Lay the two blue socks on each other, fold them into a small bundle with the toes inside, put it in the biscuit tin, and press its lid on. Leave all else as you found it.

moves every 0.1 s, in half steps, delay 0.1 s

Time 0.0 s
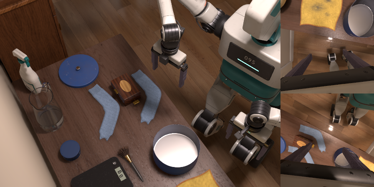C557 R524822488500600500576500435128e518754563 L596840416500600500424500565128e668783398

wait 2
R497498502500504500500
R491498508498508501500
R486496515498512501500
R480494521498516501500
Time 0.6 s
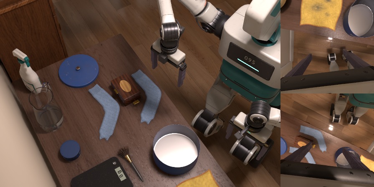C557 R523822489499600499573500432128e518754564 L596840416500600500424500565128e668783398

R477492526498522501500e507502531
R474492530497526502500e512502538
R473492535496530501500e511506544
R472494541494534499500e509512548
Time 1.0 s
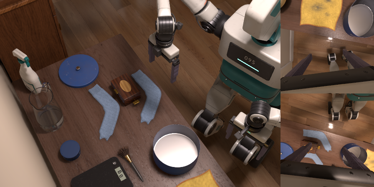C557 R517820495498600497560498420128e519755571 L596841416500600500424500565128e668783398

R472496544494536499500e508518550
R473500545495538496500e509524552
R476502546494542495500e509528552
R480506545493542493500e509534555
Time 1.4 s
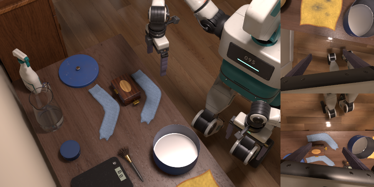C557 R511819505499600492534493406128e521760583 L596841416500600500424500565128e668783398

R485512545493542490500e508540553
R490516541492542488500e504548548
R497522534493542486500e502554545
R504526527493540483500e499556537
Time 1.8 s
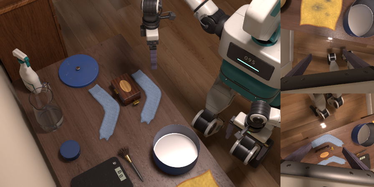C557 R508822514504599484501484401128e522770595 L596840416500600500424500565128e668783398

R510528518495536482500
R517530510494534480500
R523532501495530479500e486572515
R526532492498526480500e479566498
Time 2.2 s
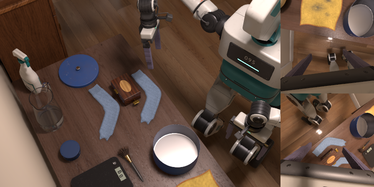C557 R511829517514596476471481406128e521784602 L596840416500600500424500565128e668783398

R530530484501524480500e476562490
R536526478502520482500e473562485
R538524471503516483500e471556472
R540520467504512485500e467552462
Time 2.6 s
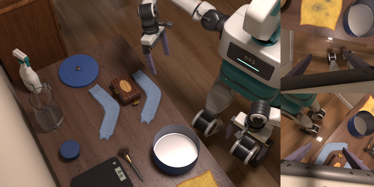C557 R518835513523594474453487413128e516798600 L596840416500600500424500565128e668783398

R543518468506510488500e466542455 Le498498501
R543512468509508492500e466530451
R542508466511506495500e467518445 Le500502500
R538508471512504499500e470506446
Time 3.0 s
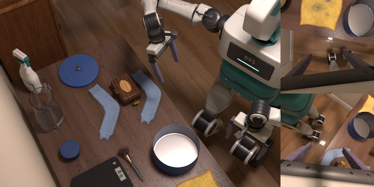C557 R528839506529593477446496416128e509808591 L596840416500600500424500565128e668783398

R536506475511504502500e474500448
R534504479511504505500e477494445
R529502482513504508500e477488445
R524502486512504511500e481480448
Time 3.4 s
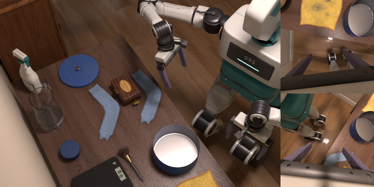C557 R536840500526595485443503418128e503808578 L596840416500600500424500565128e668783398

R519502489511504512500e487476453 Le500500500
R514502493509504513500e490472458 Le500500500
R511500495510506515500e492472460
R508500497509506516500e495468465
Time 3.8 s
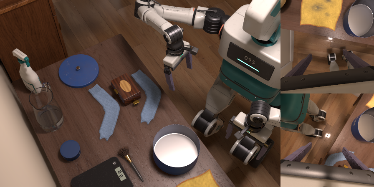C557 R540840498516599493440504420128e499803567 L596840416500600500424500565128e668783398

R505500497507504514500e495474472
R502500499505504511500
R500500500505504511500e499480481
R500498500504504509500
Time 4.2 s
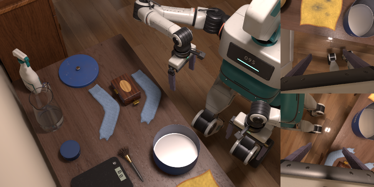C557 R541841498505600498436502423128e499797559 L596841416500600500424500565128e668783398

R500498500503502508500
R500500500501502504500e501490494
R500500500e502490503
R500500500500500500500
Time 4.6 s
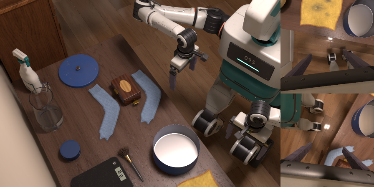C557 R541840498500600500435500424128e499794557 L596840416500600500424500565128e668783398

hold
hold
hold
B500500495
B501500486
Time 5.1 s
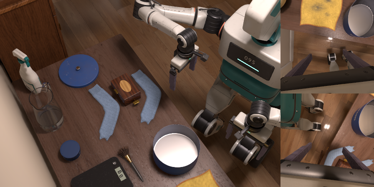C557 R541840498500600500435500424128e499793557 L596840416500600500424500565128e668783398

B502500474
R498500501 L498500501 B503500462
B504500452
R499500503 L498500501 B504500443
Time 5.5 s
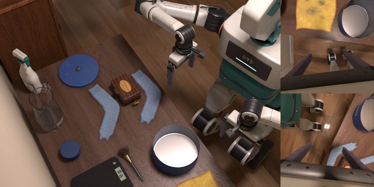C557 R539840504500600500429500429128e501793566 L587840418500600500429500570128e658783394

B504500436
L498500501 B505499430
B505499427
B505500425
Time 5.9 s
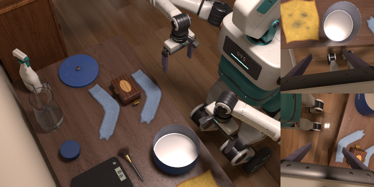C557 R536840521500600500417500444128e511793589 L567840427500600500444500583128e631783390

B505500425
B505500427
B505500431
B505500436
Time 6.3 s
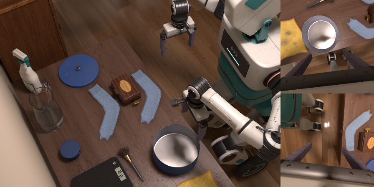C557 R537840541500600500406500465128e529793613 L545840442500600500465500593128e599783392

B504499444
B503499453
L502500499 B503500463
B502500474
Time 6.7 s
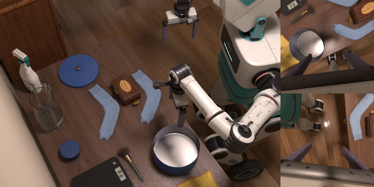C557 R540840556500600500402500482128e545793628 L531840458500600500482500598128e576783398

B501500486
R499500498 L502500499 B503500496
B514500500
B529500501
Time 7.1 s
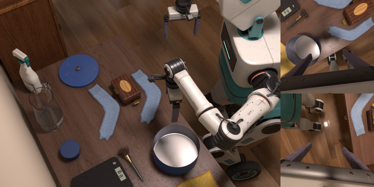C557 R541840559500600500401500487128e548793631 L527840462500600500487500599128e567783400

B543500500
B552500500
L497500499 B555500500
B552500500
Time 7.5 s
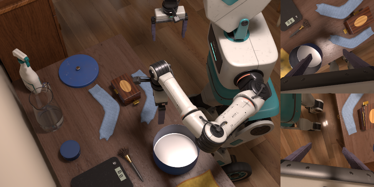C557 R524840557500600500401500487128e533793629 L511840459500600500487500599128e552783397

B544500500
B531500500
B516500500
B504500506
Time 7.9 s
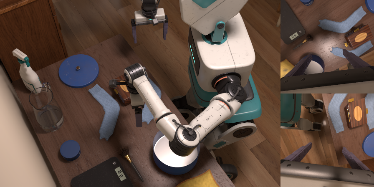C557 R504840554500600500401500487128e513793626 L490841457500600500487500599128e532783395

B499500521
L502500499 B500500538
L501500497 B503500547
R499500498 L501500497 B504500545
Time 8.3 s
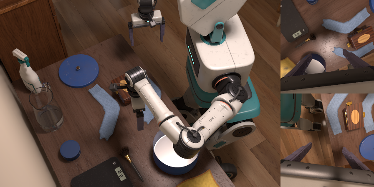C557 R501840549500600500402500481128e505793622 L493840451500600500481500598128e538783392

B503500532
hold
L498500504
hold
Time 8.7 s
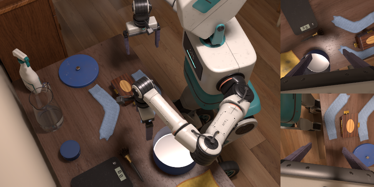C557 R497840540500600500404500471128e493793613 L499840441500600500471500596128e550783387

hold
hold
R495514493500502500484 L501504509500488500493
R489532488500504500460 L501508519500474500476
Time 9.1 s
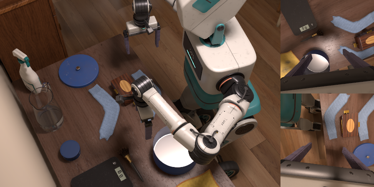C557 R497840541500600500404500472128e494793613 L498840442500600500471500596128e549783388

R485546481500504500460 L502514530500458500500
R484552477500504500460 L503518539500444500461
R484556477500504500500 L502518545500436500500
R481560476498506501460 L502520545500432500482e477484523
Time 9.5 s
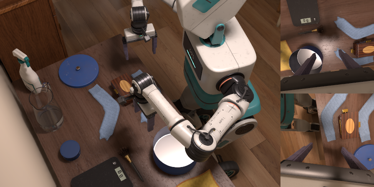C557 R494849537500600500403501475109e491797610 L499843449500600500444500583086e545782390

R481564476498506501460 L503520547500432500500
R484564480498504501460 L503522547501432502482
R489554484498504501477 L503530547501432502500
R491538487 L503542547502434499484
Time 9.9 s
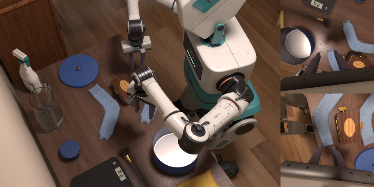C557 R490864532500600500402500478030e488803607 L499848459500600499410500544050e540779396

R495520493 L503566547502434499500e467508530
L502582542501438502492e467514530
R500500500 L503572532501452502500
L502552523501468502500
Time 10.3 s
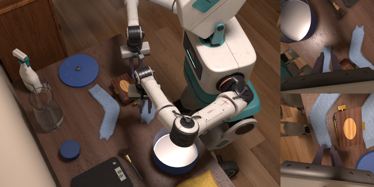C557 R489869530500600500402500480026e487806606 L500862469500600499400500495026e532781403

L501528512500482500500
hold
hold
hold
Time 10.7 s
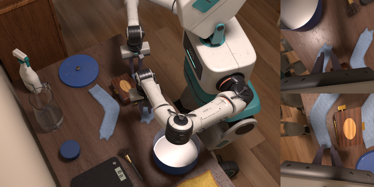C557 R489869530500600500402500479026e488806606 L500869472500600499402500479026e529784406

R501514502 L500514500
R501528502 L500528500501502502500
R500536500 L500536500
R500538500e501508497 L497536499
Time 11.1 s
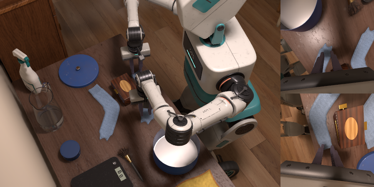C557 R489872531500600500402500479026e488808606 L500872472500600500402500480026e529785405

R501536502502502499500 L499536498
R500528500 L500530500
R500518500 L501518502
hold
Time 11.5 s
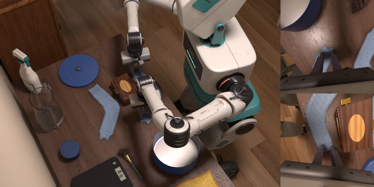C557 R489880531500600500402500480026e488810605 L500880472500600500402500480026e527789406

L500506500502500499500
hold
hold
R506506501500500500490 L506506501500500500490
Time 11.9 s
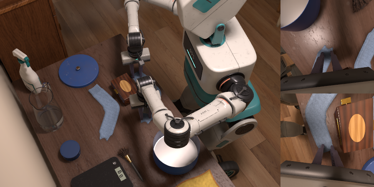C557 R489880531500600500402500480026e488810605 L500880472500600501402500480026e527790405

R511506502500500500490 L511504502500500500490
R511506502499500498490 L511504502500500500490
R507506503501500497490 L504504499500500500490
R504506502502498499492 L502506499500500500492
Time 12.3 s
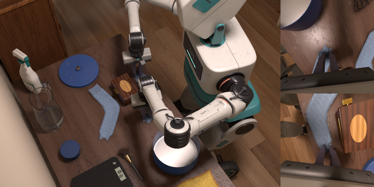C557 R490879531499600500402499481016e488810606 L501880472499600501402499480016e528790405

R504506502502500499492 L499506498500500500495
R504506502501500497492
R501506502499500498495
hold
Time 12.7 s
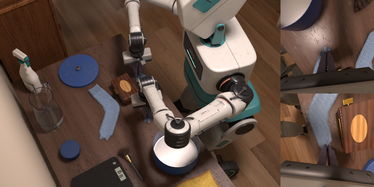C557 R490879531500600500402500480007e488810606 L501880472499600501402499480003e528790405

hold
R501506502502500499500
hold
hold
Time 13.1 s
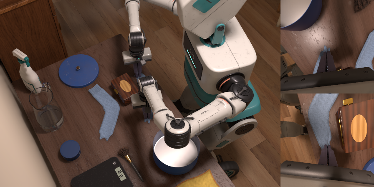C557 R490879531499600500402499480003e488810606 L501880472499600501402500480003e528790405

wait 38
R503502501 L502502499
R504488502 L503488501
R507470503 L506468501
R508448502 L508448502e512464499
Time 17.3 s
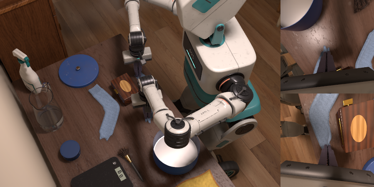C557 R491878531500600500402500480003e488810606 L502878472500600501402500480003e528789405

R510436500 L510436500
R509430503 L508428502
R507426503 L508426502
R503420501 L504420499
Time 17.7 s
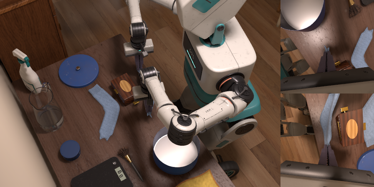C557 R493863531500600500402500480003e488804606 L504863473499600501402499480003e531781404

R498416497 L499414498
R488414494 L493412497
R476418490500498500500e496456481 L485418493499498498500
R454436479500496500500e497448475 L471436486499496498500
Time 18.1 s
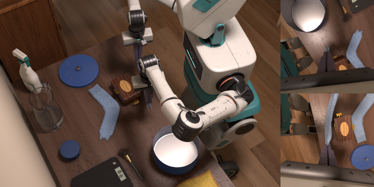C557 R491844531500600500402500480003e487796604 L503844472499600501402499480003e535774404

R434458468500496500500e492460467 L459458480500496500500
R421480463500496500500e485480461 L453480474500494500500
R416494463500494500500e487480460 L450494474500494500500
R416504463499494503500e488484457 L450506474500494500500
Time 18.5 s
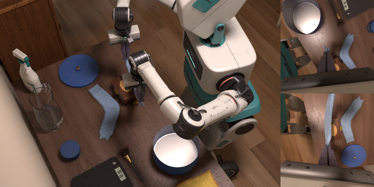C557 R476836524501600500403501476003e485787597 L494836467500600501403500476003e536771405

R416510463499494503500e484496453 L450510474498494501500
R423522466499494503500 L452520477498496501500
R431530470499496503500 L459528480500496500500
R446530474499496503500 L467526484501496502500
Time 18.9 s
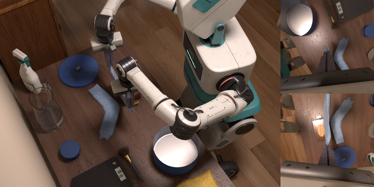C557 R459839516501600501404501472003e482786586 L483839462500600500404500473003e534774406

R461524483 L478520489
R480514492 L489512495
hold
L500500500
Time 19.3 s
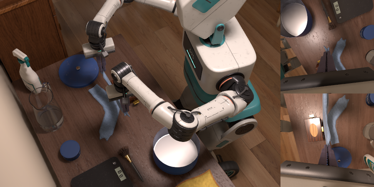C557 R452843513500600500404500471003e480788581 L479843460500600501404500471003e532777406

hold
hold
hold
hold
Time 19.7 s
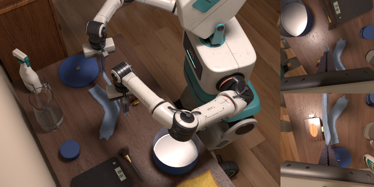C557 R452843513500600500404500471003e480788581 L479843460499600501404500471003e532777406

hold
hold
hold
hold
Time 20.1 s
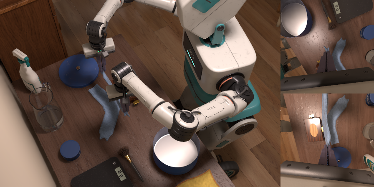C557 R452843513500600500404500471003e480788581 L479842460499600501404500471003e532777405

hold
R500518500 L500518500
R502538499 L500538500e496508501
R500554500 L500554500497498499500
R500562500 L499560498
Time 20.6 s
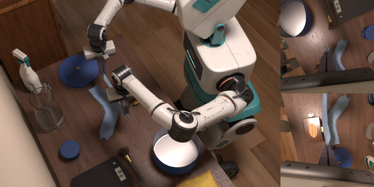C557 R452848512500600501404500471003e480790581 L479848460500600500404500471003e532778405

R497562499 L491562497
R492556498497500499500 L480558492
R485544496 L466544490
R478532496 L454532486
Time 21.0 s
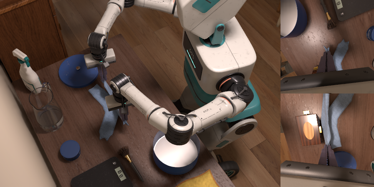C557 R451861512500600500404500471003e479797582 L476861459500600500404500471003e529784406

R477528494 L449528482500500500500
R478528496 L451528483
R477530494 L454530486
R475532493 L456532486
